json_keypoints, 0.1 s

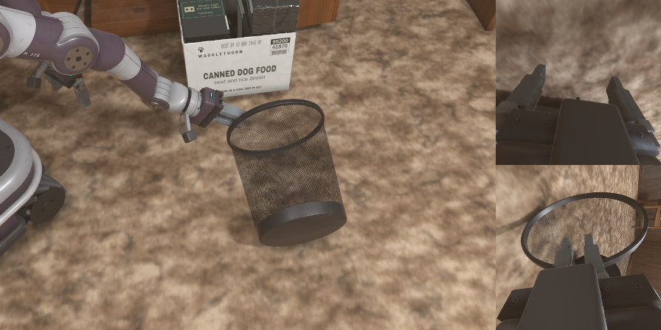R 584 -476 190, 54 -67 -51, 28 -42 86, 20. L 410 -47 154, 0 0 -100, 0 -100 0, 94. Camera -37 -916 1170, 45 30 -84, 58 -82 2
{"right": {"points": [519.2, -395.6, 250.4, 578.1, -467.9, 172.3, 589.5, -484.8, 206.8]}, "left": {"points": [410.3, -47.3, 273.9, 410.1, -104.1, 153.8, 410.1, 9.9, 154.0]}}

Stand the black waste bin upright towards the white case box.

{"right": {"points": [479.8, -388.6, 248.1, 536.1, -462.8, 169.8, 546.9, -480.1, 204.3]}, "left": {"points": [410.1, -47.4, 273.6, 410.0, -104.3, 153.5, 410.0, 9.7, 153.6]}}
